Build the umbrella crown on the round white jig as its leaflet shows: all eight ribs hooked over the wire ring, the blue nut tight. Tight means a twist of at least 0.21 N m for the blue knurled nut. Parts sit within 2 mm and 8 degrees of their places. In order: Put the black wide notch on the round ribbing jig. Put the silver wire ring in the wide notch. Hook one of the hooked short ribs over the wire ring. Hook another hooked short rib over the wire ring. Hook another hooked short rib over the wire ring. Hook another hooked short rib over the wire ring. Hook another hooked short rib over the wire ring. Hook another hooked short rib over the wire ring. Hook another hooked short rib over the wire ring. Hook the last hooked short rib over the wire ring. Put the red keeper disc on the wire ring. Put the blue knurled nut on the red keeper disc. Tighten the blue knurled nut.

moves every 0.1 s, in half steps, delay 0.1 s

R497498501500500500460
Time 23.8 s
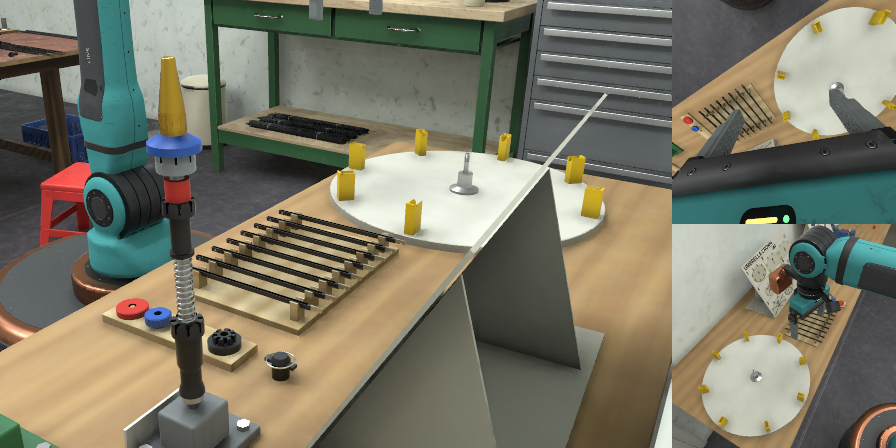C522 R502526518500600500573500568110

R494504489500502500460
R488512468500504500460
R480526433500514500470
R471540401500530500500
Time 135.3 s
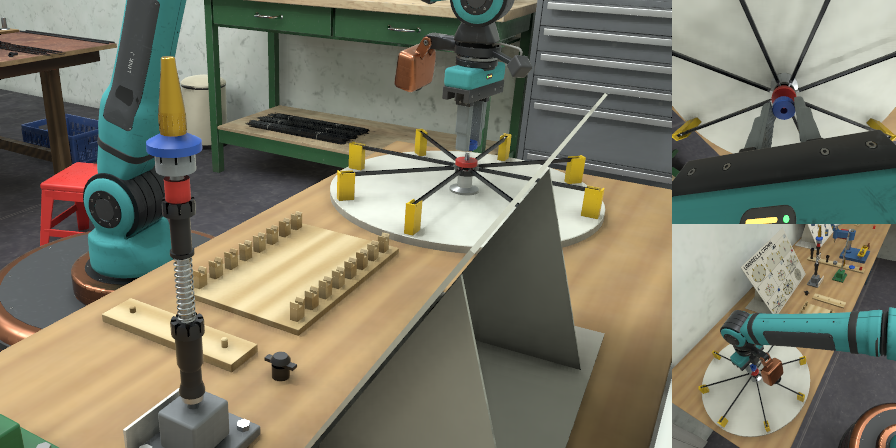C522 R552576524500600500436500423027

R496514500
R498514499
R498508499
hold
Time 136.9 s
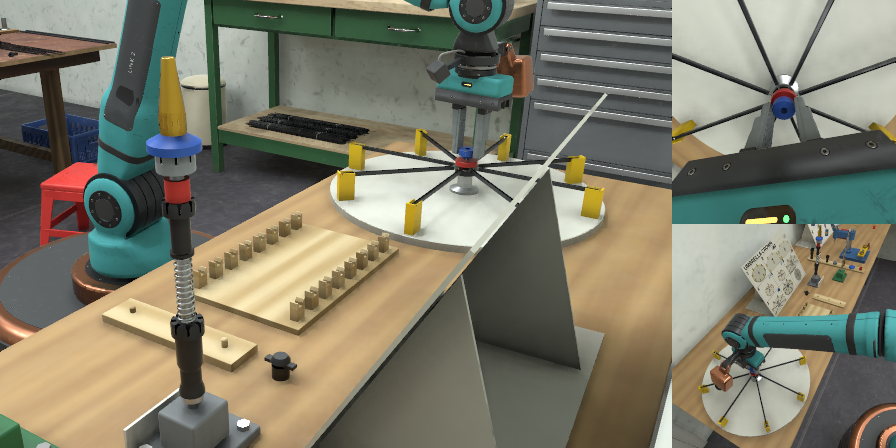C522 R552580524500600500429500570027

R496498500500626500500
R496498500500626500500
R496498500500626500500
R496498500500626500500
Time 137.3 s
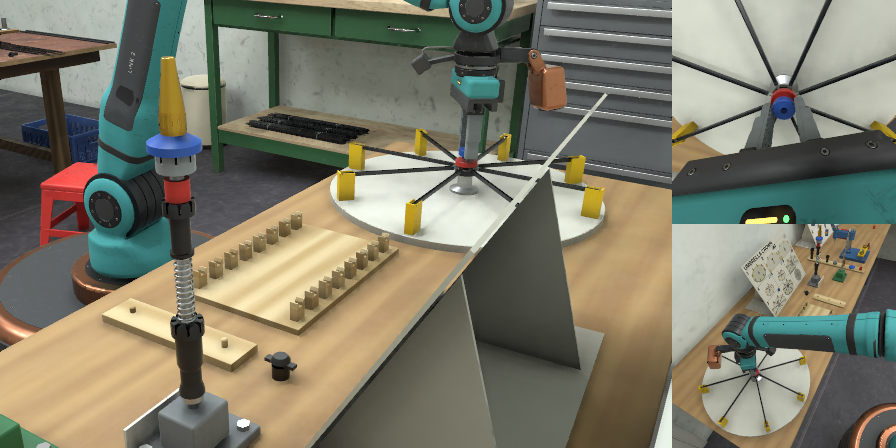C522 R552580524501600500501500600027

R496498500500626500500
R496498500500628500500
R496498500500628500500
R496498500500626500500
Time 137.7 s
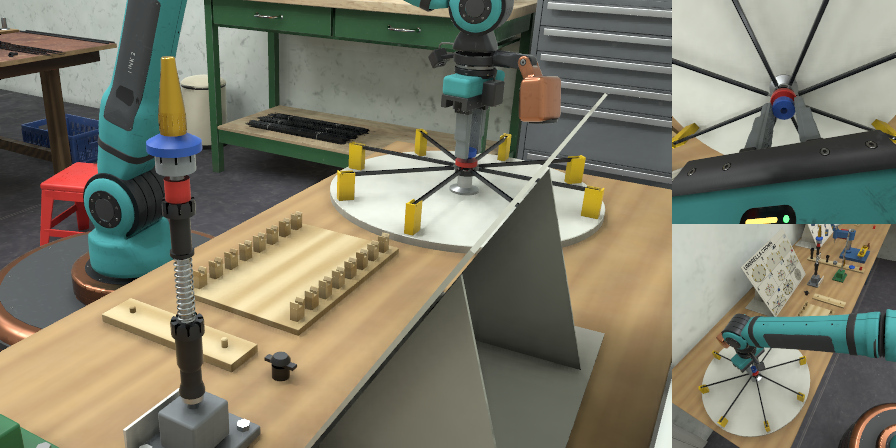C522 R552580524500600500573500568027

R496498500502626501500
R496498500502626501500
R497498501500626500500
R497498501500626500500
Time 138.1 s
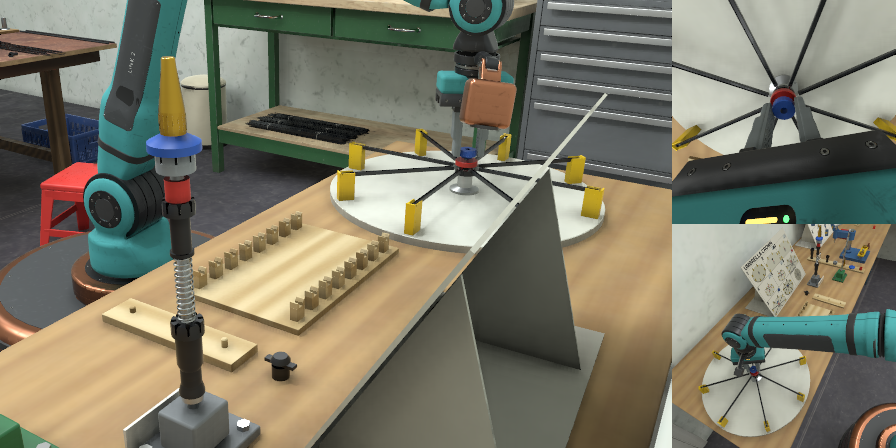C522 R552580524500600500600500494027

R497498501500626500500
R497498501500626500500
R497498501500620500500
R497498501500582500500
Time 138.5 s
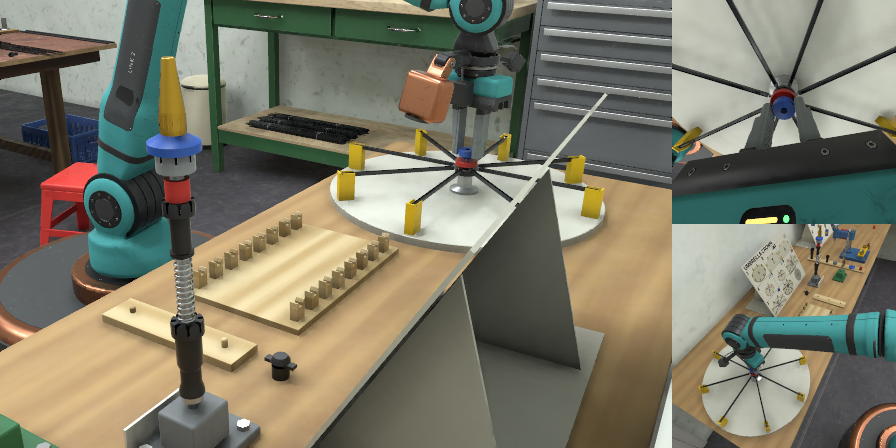C522 R552580524500600500565500424027

hold
R497498501500508500500
hold
hold
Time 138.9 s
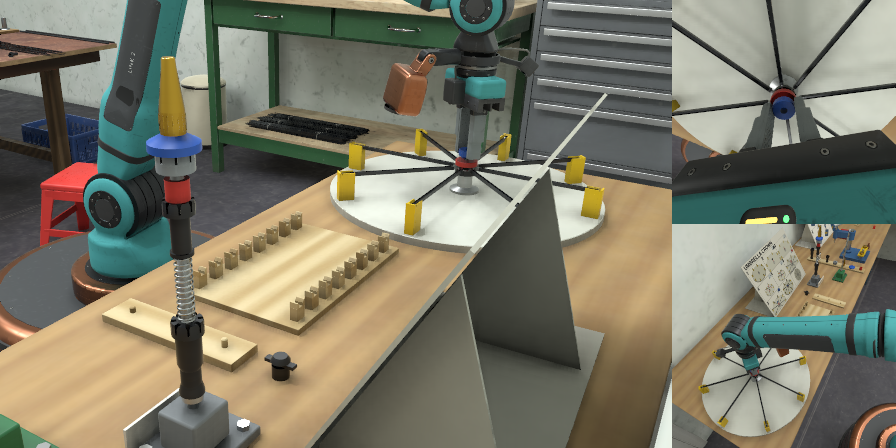C522 R552580524500600500534500406027

R497498501500500500510
hold
hold
hold
R496498498500492500505
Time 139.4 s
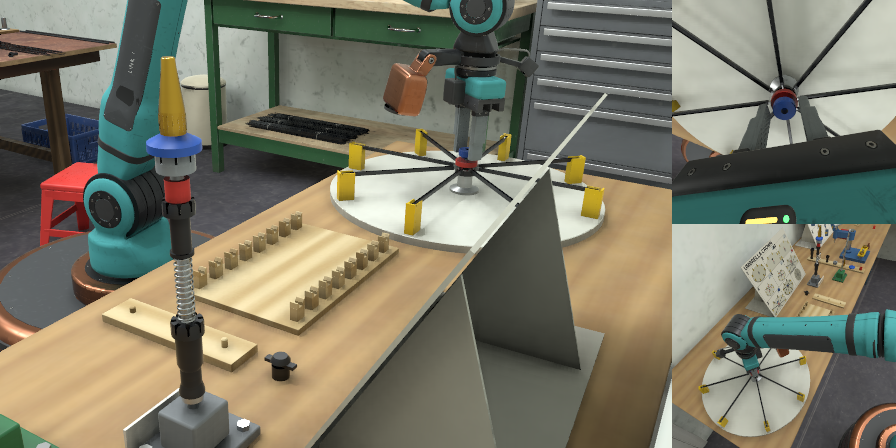C522 R552580524500600500534500406037

R498498499500454500500
R498496499500410500500
R497496501500380500500
R497496501500370500500
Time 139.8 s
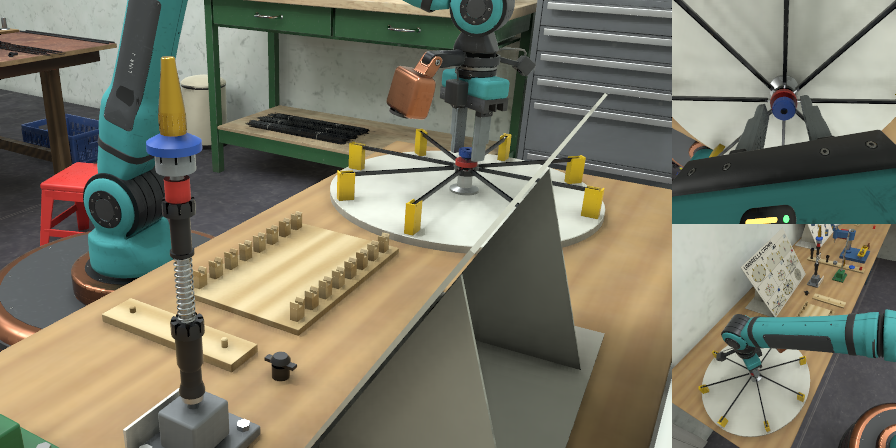C522 R552580524499600500556500417042

R497498501501370498500
R498498499501370498500
R496496498501370498500
R498496499500370500500
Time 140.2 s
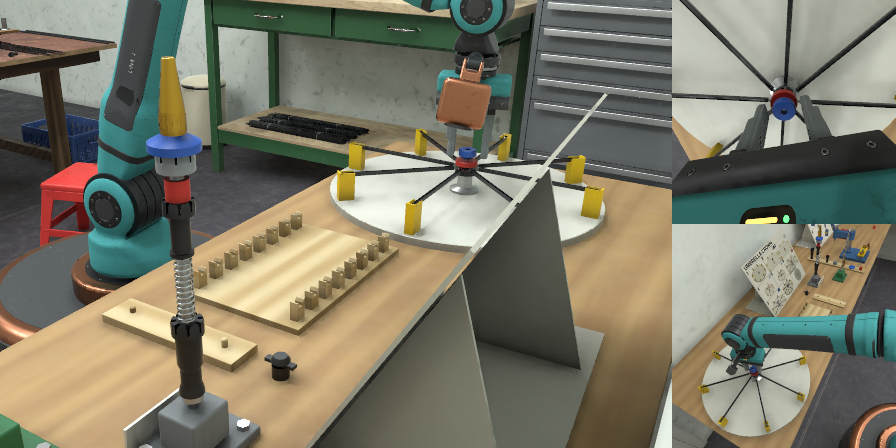C522 R552580524500600500599500485042

R497496501498370499500
R497498501498370499500
R497496501501368498500
R498496499501368498500
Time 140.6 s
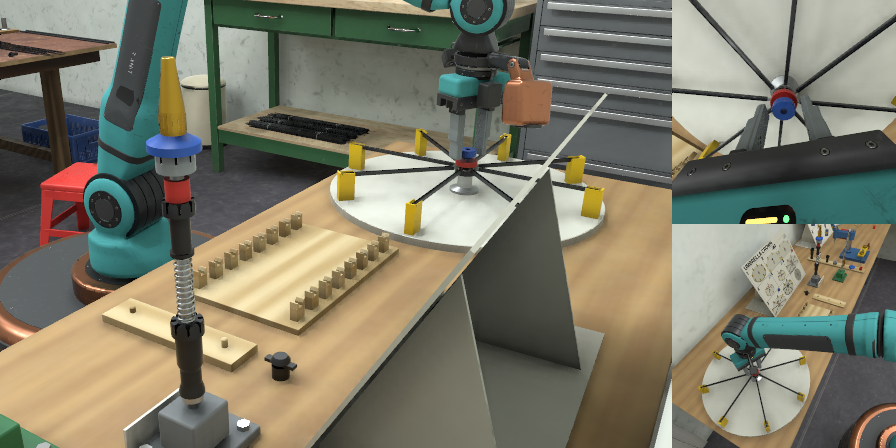C522 R552580524500600499577501563042

R498498499501370498500
R496498500500370500500
R497498501500370500500
R497496501500370500500
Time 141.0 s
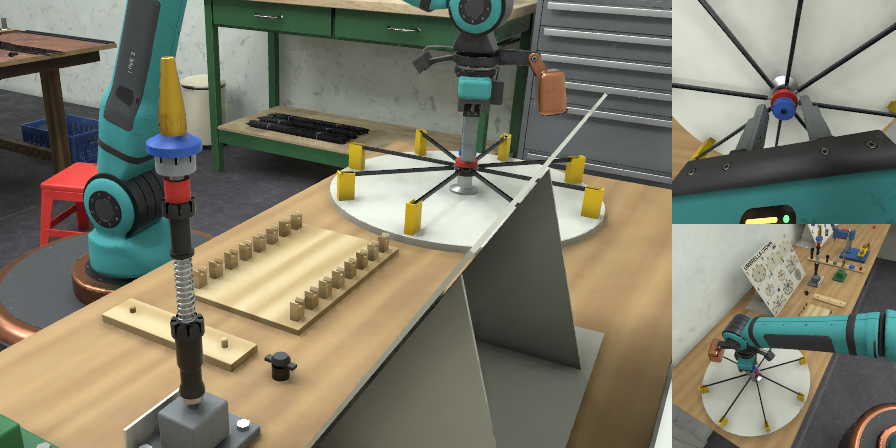C522 R552580524500600500505500600042

R498496499502370501500
R498496499502370501500
R498498499502370501500
R497498501500370500500
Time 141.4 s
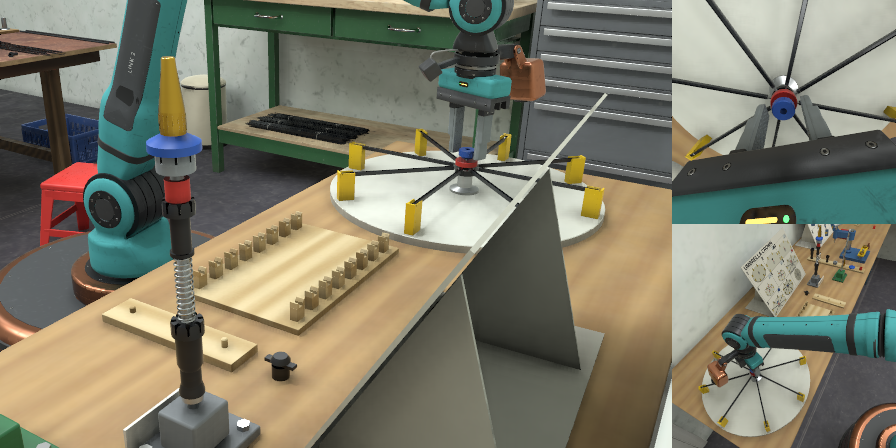C522 R552580524500600500429500571042

R497498501500370500500
R497496501500370500500
R498498499500370500500
R498496499500374500500
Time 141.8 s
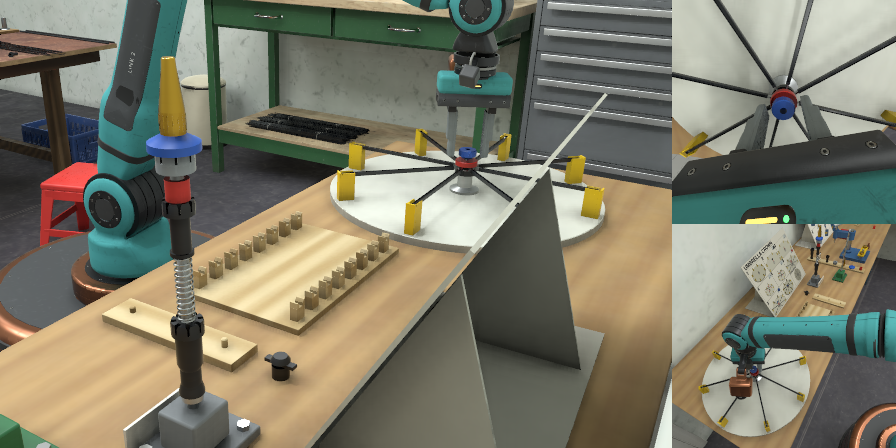C522 R552580524500600500400500495042

R498498499500392500500
R497496501500418500500
R497498501500448500500
R497496501500472500460
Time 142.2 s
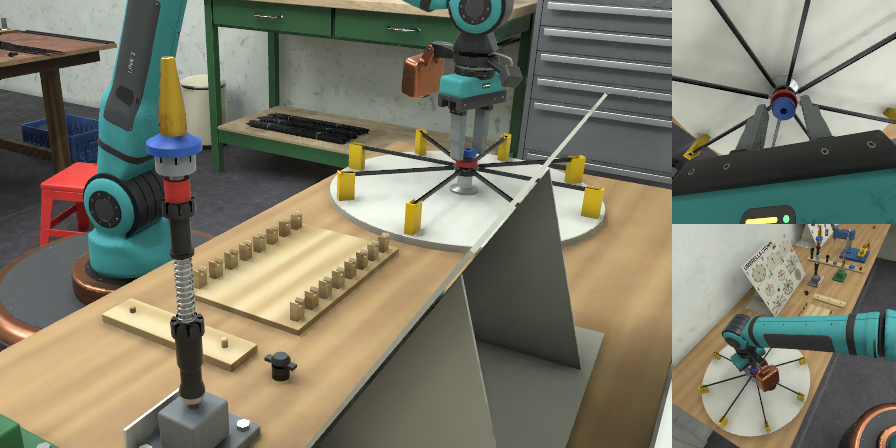C522 R552580524500600500427500432042

R498498499499490502460
R498498499499498502460
R498498499500500500490
R498498499500508500490
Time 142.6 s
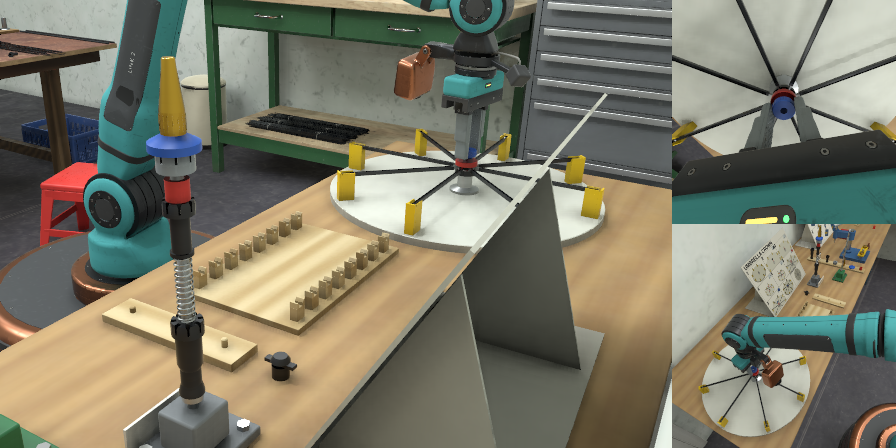C522 R552580524500600500436500423027

R498498499500544500490
R498498499500588500500
R498498499500618500500
R498498499500626500500
